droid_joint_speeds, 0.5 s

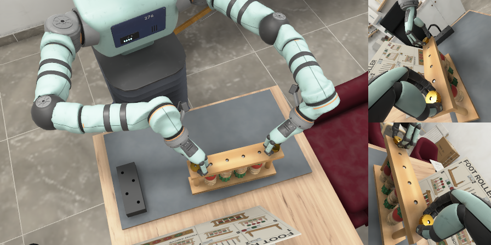R joints 102 48 -73 91 90 -77 72, 627 -41 168, 0 0 -100, 93 36 0, 20, tips 14 23 104, 18 55 105, 3 58 105. L joints 95 45 -55 44 142 -100 -33, 676 182 167, 0 0 -100, -14 99 0, 21, tips 13 -24 104, 17 -57 105, 3 -57 105. Torso joints 154. Camera 990 -202 1077, -47 18 -86, 43 90 -5

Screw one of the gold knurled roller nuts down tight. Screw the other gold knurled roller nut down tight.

[0.22, -0.11, -0.25, -0.01, 0.04, -0.36, 0.96, 0.94, 0.002, 0.011, -0.005, 0.000, -0.008, -0.003, 0.000, -0.009, -0.003, 0.01, 0.01, 0.00, 0.02, 0.00, 0.00, 0.01, 0.93, 0.000, 0.000, 0.000, 0.000, 0.000, 0.000, 0.000, 0.000, 0.000, -0.003]
